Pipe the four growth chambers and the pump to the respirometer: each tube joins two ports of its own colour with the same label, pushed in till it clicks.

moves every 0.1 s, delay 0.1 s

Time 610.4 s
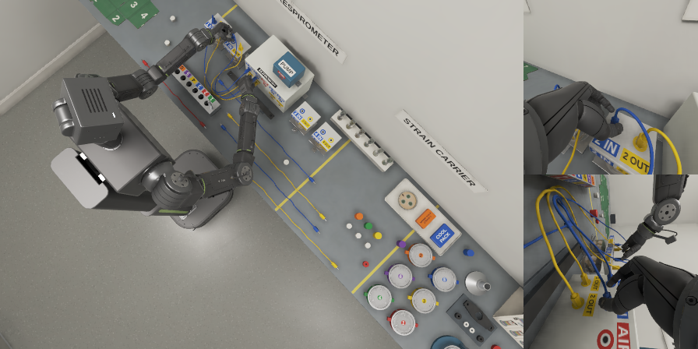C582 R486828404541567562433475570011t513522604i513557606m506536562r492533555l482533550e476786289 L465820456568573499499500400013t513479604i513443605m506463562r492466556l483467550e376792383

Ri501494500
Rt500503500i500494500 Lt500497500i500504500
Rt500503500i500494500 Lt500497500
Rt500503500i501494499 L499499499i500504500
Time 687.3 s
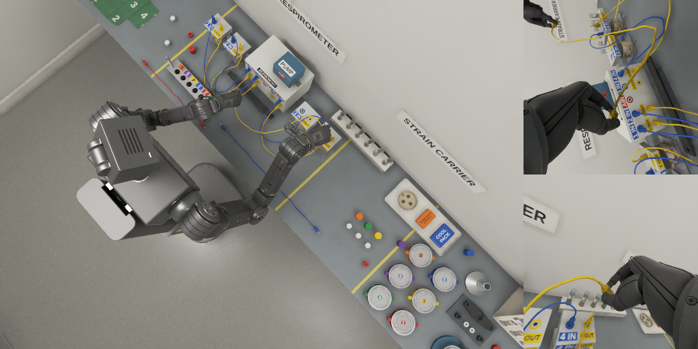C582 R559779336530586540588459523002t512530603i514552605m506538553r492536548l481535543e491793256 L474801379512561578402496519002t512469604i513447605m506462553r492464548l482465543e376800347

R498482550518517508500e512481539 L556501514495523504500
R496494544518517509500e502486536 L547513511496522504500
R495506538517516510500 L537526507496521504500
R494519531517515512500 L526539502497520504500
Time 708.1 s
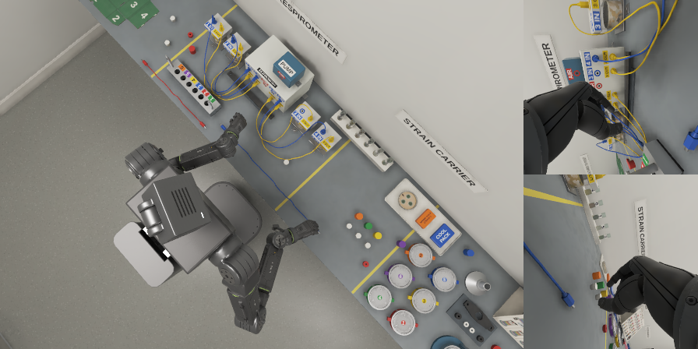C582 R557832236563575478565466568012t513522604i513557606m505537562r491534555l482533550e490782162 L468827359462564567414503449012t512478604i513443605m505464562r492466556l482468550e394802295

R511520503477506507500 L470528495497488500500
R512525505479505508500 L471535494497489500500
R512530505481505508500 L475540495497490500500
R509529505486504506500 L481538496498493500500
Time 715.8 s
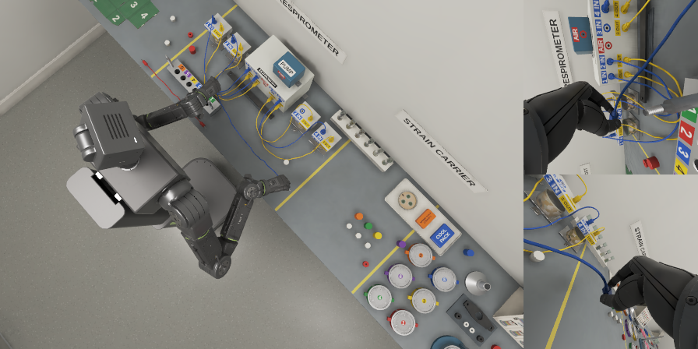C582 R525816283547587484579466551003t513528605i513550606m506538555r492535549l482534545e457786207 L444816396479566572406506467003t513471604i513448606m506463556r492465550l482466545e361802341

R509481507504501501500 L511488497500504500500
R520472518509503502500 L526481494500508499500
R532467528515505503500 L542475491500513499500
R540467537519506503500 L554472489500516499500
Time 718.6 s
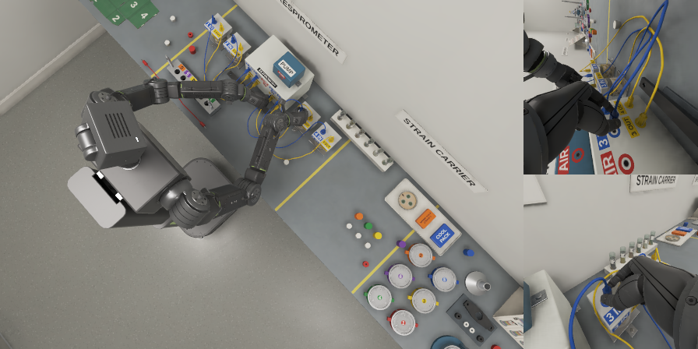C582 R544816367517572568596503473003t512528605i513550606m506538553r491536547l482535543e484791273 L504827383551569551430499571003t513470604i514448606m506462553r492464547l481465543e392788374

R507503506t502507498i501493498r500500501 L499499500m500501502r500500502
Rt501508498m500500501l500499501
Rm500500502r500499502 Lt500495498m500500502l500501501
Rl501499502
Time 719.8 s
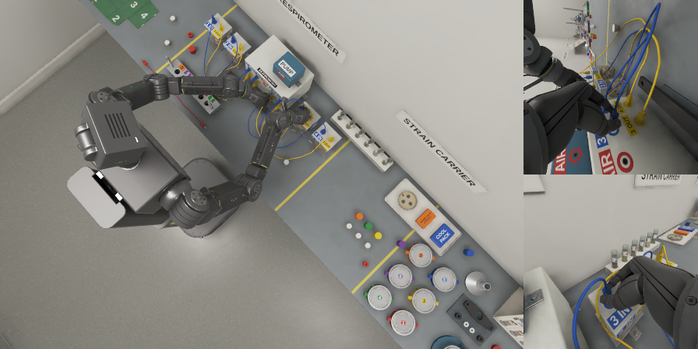C582 R546820369516573566596503473003t512527605i513549606m506537556r491535549l482534545e485789277 L504827385553571547434499575003t513471604i513448606m506463556r492464549l482466545e394785377

R499505499 L504499504
R499503498
Ri502491497
Rt500510497i502489497
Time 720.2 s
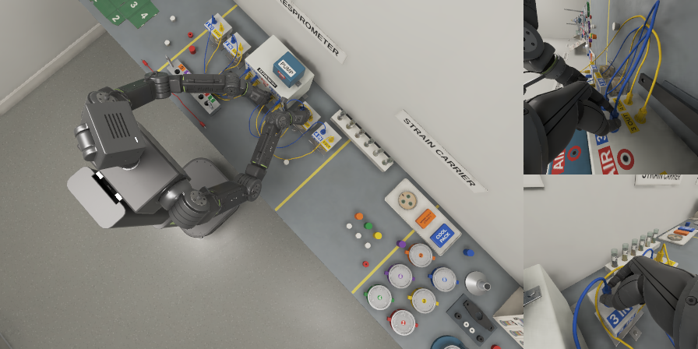C582 R546821369517574566596502473003t513527605i513549606m506537556r491535549l482534545e484789277 L505827386553571547435499576003t513471604i513448606m506463556r492464549l482466545e395783378

R500502500t500511497m500501499r500501499l500500499
Rt500512496i501487496m500501498 Lt500494498i501506498r500501501
Rt500513496i502486495r500501498l500501498 Lt500493498i501508498
Rt500514495i502485494m500500498 Lt500491497i501509497m500500499r500500499
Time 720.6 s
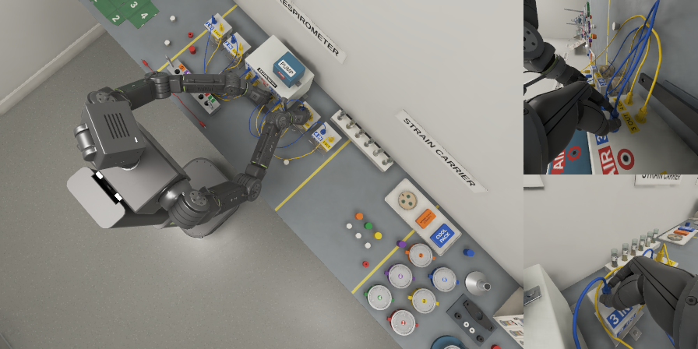C582 R546821369517574566596502473003t513527605i513549606m506538555r491536549l482534544e484789278 L505827386553571547435499576003t513471604i513448606m506463556r492465549l482466545e396783378

R499502499t500517494i503482493 L500499500t500488496i501512496l500499499
R500505498500500501500t502526489i505474487 L501500502500501499500t501480492i503520492
R500508497500500502500t503531486i506471484 L503500503501501498500t503472486i506527486m500500499
R500510497t503531485i506470483 L505500505r499499499
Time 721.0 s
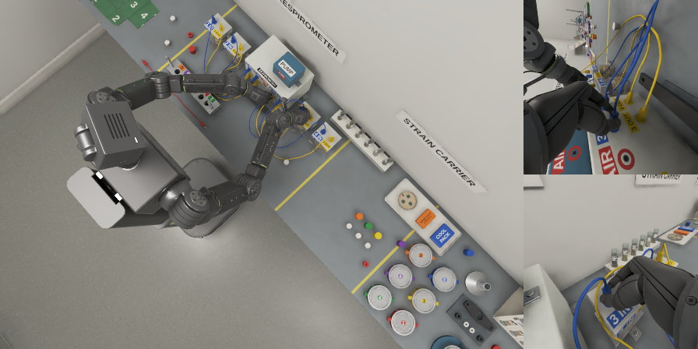C582 R546821369517573566596502473002t513528605i513548606m506537553r491536547l482535543e484789277 L506827386553571546435499576002t514470604i513449606m506463555r492465548l482465544e396783379

R500512497500501501500 L506500506i505528486m500500498l500500499
R499513498500504501500t502530486 L507500506497500497500t502474487
R499514499499508501500 L506500508494500495500t500474487r500500499
R498514501499514501500 L505500508490500491500
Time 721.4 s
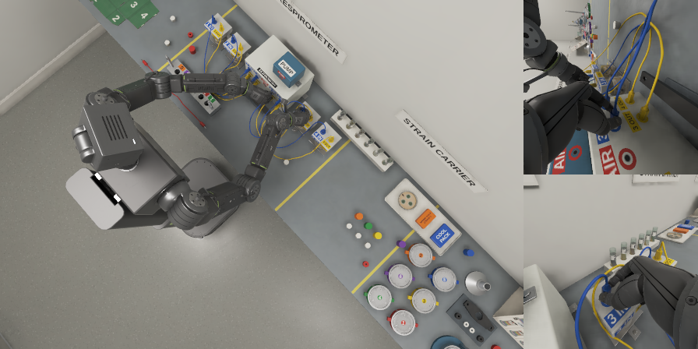C582 R546823368517573566596503471001t515528605i514548606m506537553r491536547l482535543e484789277 L507827387555570545436501576001t516469604i514449606m506463553r491464548l481465543e397782379

R498509502499517500500 L503500508488500488500
R497508501499515500500 L503499507490499490500
hold
R500502503 L502500503
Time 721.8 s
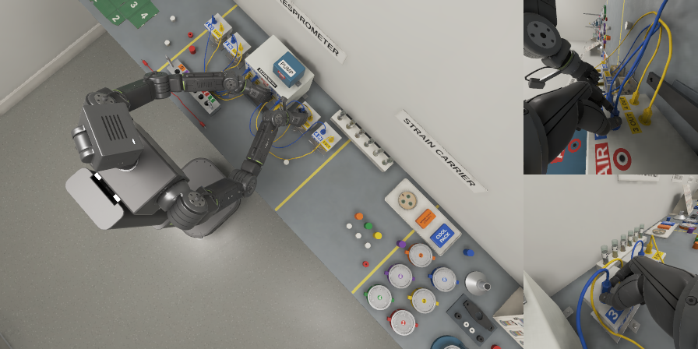C582 R545825368527573562590503457001t514528605i514548606m506537553r491536547l482535543e481789282 L507827388562569537437516576001t516469603i514449606m506463553r491464547l481465543e396783379

R501498502t502523491i504476489 L499500500t498480491i502522490
R500497501t500508497i501491497 L498501499t499493498i500508498
R500496501500500501500t500499500i500501500 L497501498500500499500t500501500i499500500
Rt500499500i500501500 Lt500501500i499499500
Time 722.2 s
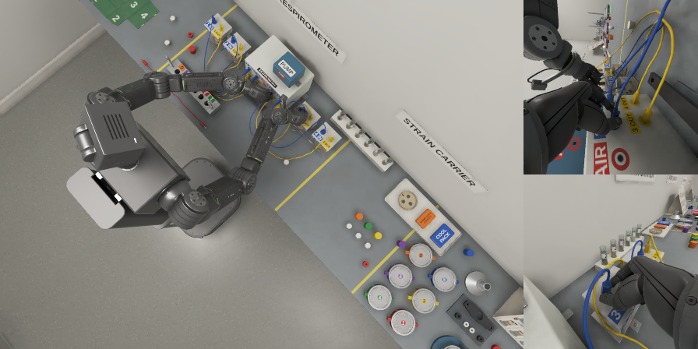C582 R546824369528574561589503455003t514527605i513549606m506537553r491536547l482535543e480789284 L507828388563568537436518575002t516470604i515448606m506463553r491464547l481465543e395783379

Rt500499500i500502500 Lt500502500i500499500
Rt500499500i500502500 Lt500502500i500499500
Rt501495499i500506499m500500501r500499501l500499501 Lt500505500i500496499m500500501r500501501l500500501
Rt500494500i499508499m500499504r500499504l500500502 Lt498505500i499496499m500501505r500501504l501502502
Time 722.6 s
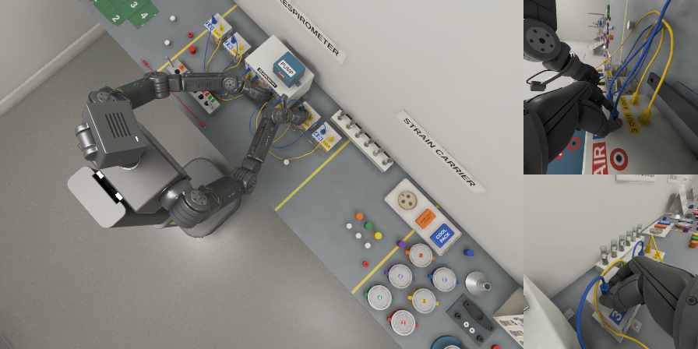C582 R546824369528574562589504455007t513525605i513552606m506537553r491536547l482535543e480789284 L507828388563568537437518575006t516472604i514446606m506463553r491464547l481465543e394784379

Rt499496500i499505499r500499503l500499503 Lt498504500i499498499r500501503l501501504
Ri499501500m499500505r500498503l501498503 Lt498503501i499500500m499500505r500501505
Rt499501500i500499500m499500505r500498503l501498503 Lm499500505r500501504l500500502
Rm500500505 L499498499t499501500r500501504l500500501
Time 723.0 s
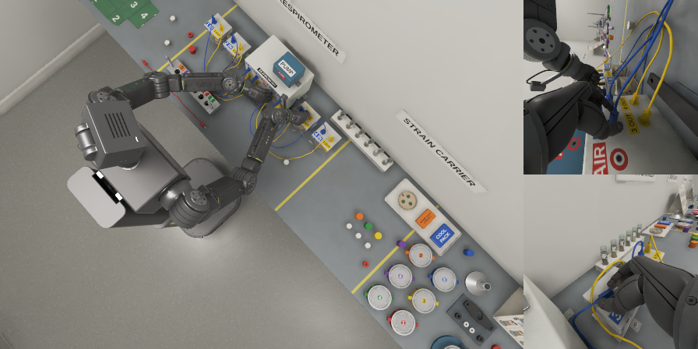C582 R546824369528574562589504455014t513520605i513558606m505536559r492533552l482533547e480789283 L507828388563568537437518575012t514478605i513443605m505463559r492466553l482467547e394784379

R499499498m500500502r500500502 L499498498t499500500m500500502r500500502l500500501
Rt500501500m500500502l500500502 Lm500500501r500500502l500500501
Rr500500501 Lm500500501r500500501l500500501
Rr500500501 Ll500500501
Ll500500501
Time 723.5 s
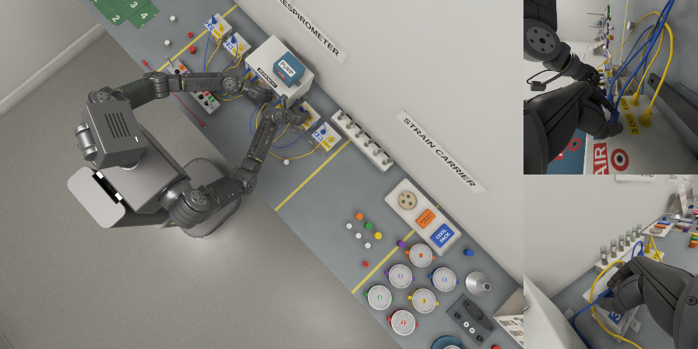C582 R546824369528574562589504455012t513522605i513557605m505536563r492533554l482532549e480789283 L507828387564568537437518575012t513478605i513443605m505464562r492466555l482467548e394784379

Rr500501501
Ll501500501
L497499496499498499500
L492499490497495496500
L490499487497494495500t500495500i500505500
hold
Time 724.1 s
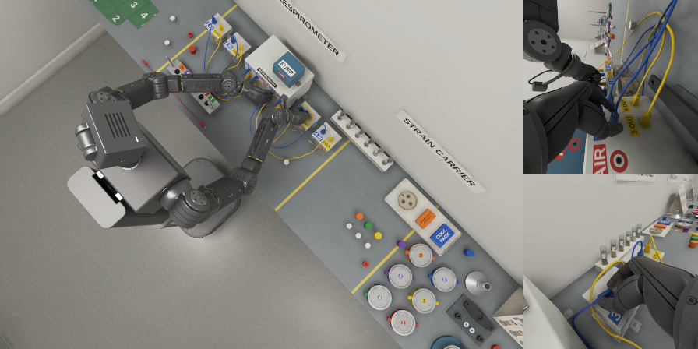C582 R546824369528574562589504455012t513522605i513557605m505536563r492534555l482532550e480789283 L506828386564567537435521573012t513478605i513443605m505464562r492466556l482467550e393784379

L496498493499497497500t500495500i500505500
L498499497t500495500i500505500
Lt500495500i500505500
Lt500495500i501506500
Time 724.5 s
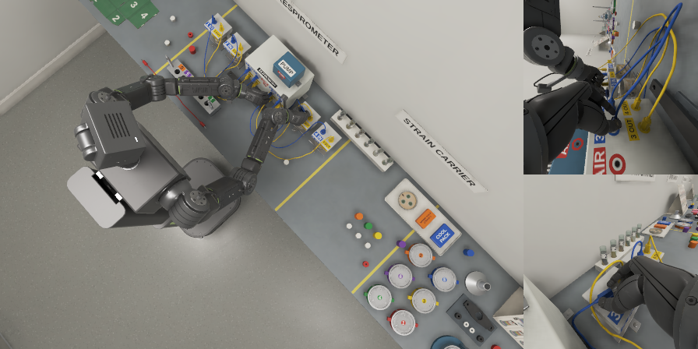C582 R546824368528574562589504455012t513522605i513557605m505536563r492534555l482532550e480789283 L504828384564566539433524571002t513471605i513450606m505464562r492466556l482467550e390786377

Lt499500500i501506500
Lt500498499i501504499
Lt500493498i500506498m500500499r500500499
Lt501488496i501509496m500500497r500500497l500500498
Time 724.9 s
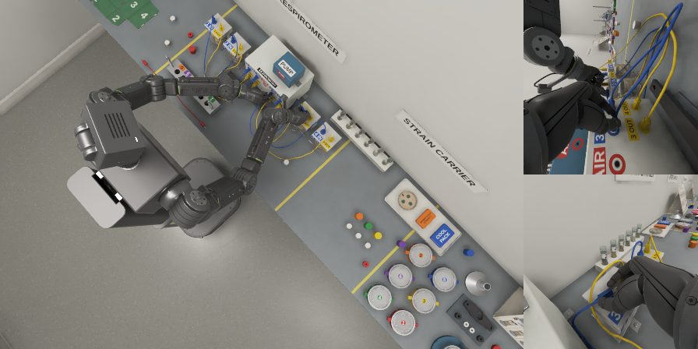C582 R546824369528574562589504455012t513522605i513557605m505536563r492534555l482532550e480789283 L504828384565566539433524571000t513471605i514455606m505464562r492466556l482467550e389787377

L500499500t501486496i502510496
L501498501i502510496m500500497
L504497504m500500497r500500498l501500498
L506497506r500500498
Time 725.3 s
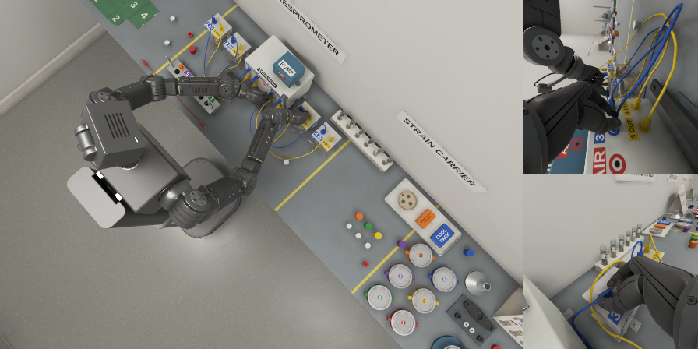C582 R546824368528574562589504455012t513522605i513557605m505536563r492534555l482532550e480789283 L504827384564566539433524571000t513470605i515456606m505464559r492466553l482467548e390787377

L507497507500500500500m500500497r500500498l500500498
L507498507
Lt499485496m500500498r500500498l500500498
hold
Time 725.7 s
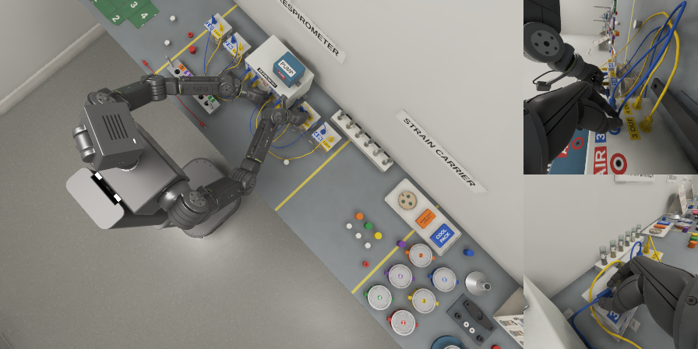C582 R545823368528574562589504455012t513522605i513557605m505536563r492534555l482532550e480789283 L505827385564566538433524571000t516471605i515457605m505464555r492467551l482467545e391786377

Li501509496m500499498r500499498l500499498
hold
Lt498483495i501510496r500499499
L506498506
L508498507
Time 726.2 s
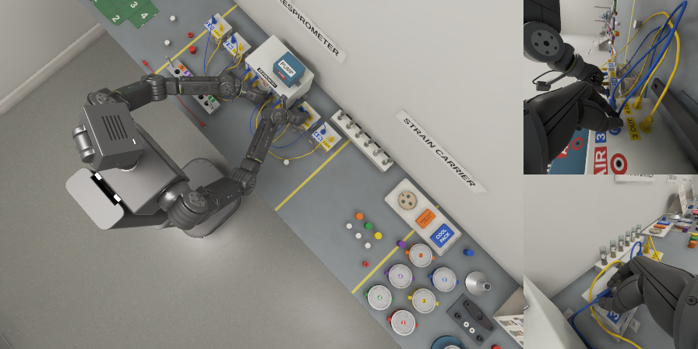C582 R545823368528574562589504455012t513522605i513557605m505536563r492534555l482532550e480789284 L505827385564567538433524571000t516472606i515458605m505463553r492466548l482466543e392785377

L509497508t498482495i501510496r500499499l500499499
L509498509
L508499508
L506499506
